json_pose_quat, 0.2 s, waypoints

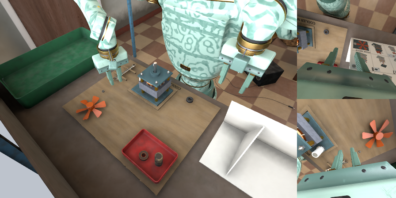R 503 -108 918, 0 0 -100, 95 -31 0, 24. L 352 260 1012, 0 0 -100, -1 100 0, 52. Base. Camera 777 320 1375, -47 -44 -76, -66 75 -3
{"right": {"position": [0.503, -0.108, 0.918], "rotation": [0.000, -0.808, -0.589, -0.001], "gripper": 0.024}, "left": {"position": [0.352, 0.260, 1.012], "rotation": [0.002, -0.003, 1.000, -0.001], "gripper": 0.052}, "base": [0.000, 0.000, 0.000]}

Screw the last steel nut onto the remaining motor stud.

{"right": {"position": [0.513, -0.130, 0.903], "rotation": [0.000, -0.658, -0.753, -0.001]}}
